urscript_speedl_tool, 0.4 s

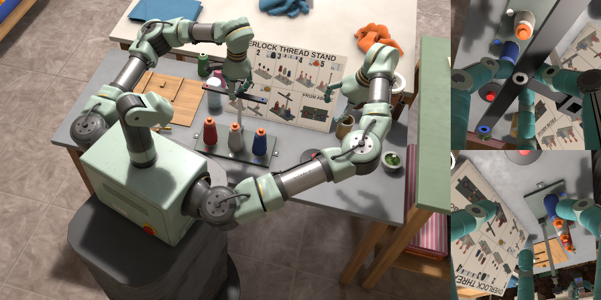R 347 1017 897, -27 96 12, -92 -22 -33, 67, tips 0 -41 147, 36 21 147, -36 21 147. L 25 1023 976, -1 100 -2, -67 1 74, 17, tips 0 16 145, 18 -11 146, -11 -6 145. Base. Camera 1321, -1 81 59, 100 1 0

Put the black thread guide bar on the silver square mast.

speedl(in_tool([0.000, 0.000, 0.000, 0.00, 0.00, 0.00]), a=5) # right
rq_move(134) # right
set_thumb([0.000, 0.000, 0.000]) # right
set_index([0.000, 0.000, 0.000]) # right
set_middle([0.000, 0.000, 0.000]) # right
speedl(in_tool([0.000, 0.000, 0.025, 0.00, 0.00, 0.02]), a=5) # left
rq_move(251) # left
set_thumb([0.000, 0.000, 0.000]) # left
set_index([-0.001, 0.001, -0.003]) # left
set_middle([0.003, -0.003, 0.000]) # left
set_base([0.000, 0.000, 0.000])
